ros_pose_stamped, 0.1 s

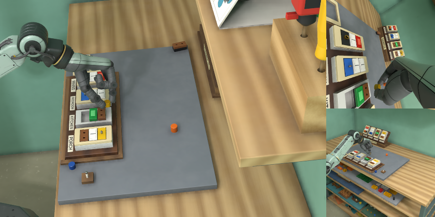R 547 -67 104, 19 -45 -87, 92 38 0, 3, tips 20 41 148, 21 73 150, 8 54 76, -14 51 68. Camera 460 -1171 1071, 16 72 -68, 96 -26 -5
pose: {position: {x: 0.5469, y: -0.0667, z: 0.1039}, orientation: {x: 0.538, y: 0.804, z: -0.138, w: 0.211}}
gripper: {position: 0.0032}
thumb: {thumb_x: 0.0198, thumb_y: 0.0413, thumb_z: 0.1479}
index: {index_x: 0.0211, index_y: 0.0730, index_z: 0.1495}
middle: {middle_x: 0.0084, middle_y: 0.0542, middle_z: 0.0757}
ring: {ring_x: -0.0137, ring_y: 0.0514, ring_z: 0.0678}

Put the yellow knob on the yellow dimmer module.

pose: {position: {x: 0.5288, y: -0.1154, z: 0.1023}, orientation: {x: 0.629, y: 0.734, z: -0.169, w: 0.195}}
gripper: {position: 0.0003}
thumb: {thumb_x: 0.0208, thumb_y: 0.0521, thumb_z: 0.1449}
index: {index_x: 0.0226, index_y: 0.0631, index_z: 0.1465}
middle: {middle_x: 0.0084, middle_y: 0.0542, middle_z: 0.0756}
ring: {ring_x: -0.0137, ring_y: 0.0507, ring_z: 0.0682}
